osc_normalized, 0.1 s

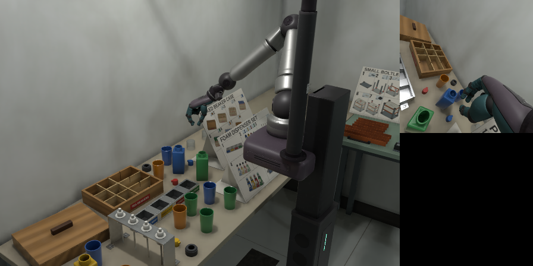R 499 16 256, 9 7 -99, 81 57 11, 12, tips 15 34 124, 24 61 126, 7 60 125, -10 40 66, -22 40 59. Base. Camera -637 1313 1026, 59 -69 -43, -76 -65 0

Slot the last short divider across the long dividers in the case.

[-0.032, -0.118, 0.009, 0.000, -0.001, -0.111, 0.75, 0.000, 0.000, 0.000, 0.000, 0.000, 0.000, 0.000, 0.000, 0.000, 0.000, 0.000, 0.000, 0.000, 0.000, 0.000, 0.000, 0.000, 0.000]
